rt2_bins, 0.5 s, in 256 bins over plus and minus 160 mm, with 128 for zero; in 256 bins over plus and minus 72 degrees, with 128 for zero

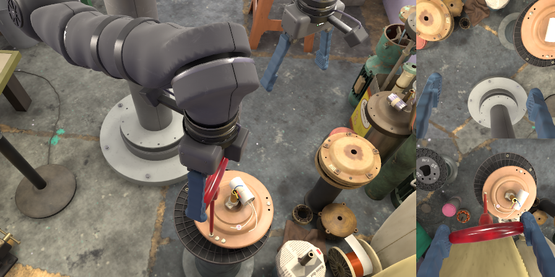R 653 -234 832, 0 1 -100, -45 89 0, 103. L 562 73 807, 0 0 -100, -23 -97 0, 124. Camera 833 -390 1316, -42 35 -83, 64 77 0

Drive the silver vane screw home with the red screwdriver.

0 128 130 127 128 128 38 63 128 128 128 128 128 128 0
